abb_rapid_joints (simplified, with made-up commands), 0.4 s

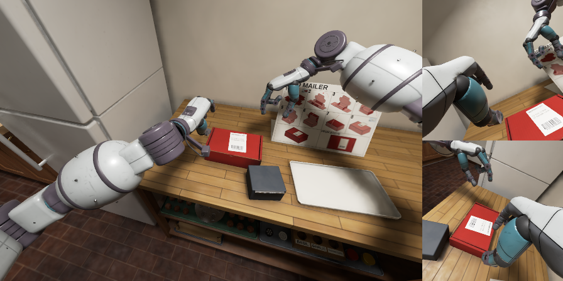R joints 95 54 -63 86 111 -81 -39, 723 -269 227, -19 6 -98, 29 96 0, 40, tips 21 17 153, 22 99 155, 9 55 93. L joints 64 40 -54 132 3 -62 61, 670 -12 231, 58 -32 -75, -72 22 -65, 39, tips 21 -17 153, 21 -99 155, 9 -54 93. Torso joints 486. Base. Head -2 44. Camera 192 -2 594, 71 -2 -70, -3 -100 0
T_ROB_R: MoveAbsJ [94.6,53.6,-62.7,86.3,111.4,-81.4,-39.1], v10, fine, tool0;
T_ROB_R: g_MoveTo 39.6;
T_ROB_R: Set_thumb [21.3,16.6,153.0];
T_ROB_R: Set_index [21.7,98.8,154.9];
T_ROB_R: Set_middle [8.7,54.6,93.3];
T_ROB_L: MoveAbsJ [64.4,39.8,-53.7,132.4,2.7,-61.7,61.2], v10, fine, tool0;
T_ROB_L: g_MoveTo 39.0;
T_ROB_L: Set_thumb [21.0,-17.1,153.0];
T_ROB_L: Set_index [21.3,-98.9,154.8];
T_ROB_L: Set_middle [8.6,-54.1,92.6];
Set_torso [485.9];
Set_base [0.0,0.0,0.0];
Set_head [-1.6,44.5];

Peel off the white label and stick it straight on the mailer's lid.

T_ROB_R: MoveAbsJ [94.7,53.4,-62.8,86.2,111.3,-81.7,-38.9], v10, fine, tool0;
T_ROB_R: Set_thumb [21.5,16.7,153.8];
T_ROB_R: Set_index [21.1,98.5,154.9];
T_ROB_R: Set_middle [8.7,54.5,93.4];
T_ROB_L: MoveAbsJ [64.6,40.1,-53.5,132.4,3.3,-61.7,61.2], v10, fine, tool0;
T_ROB_L: g_MoveTo 39.3;
T_ROB_L: Set_thumb [21.1,-16.7,153.0];
T_ROB_L: Set_index [21.2,-98.8,155.0];
T_ROB_L: Set_middle [8.5,-54.1,92.6];
Set_base [0.1,0.0,0.0];
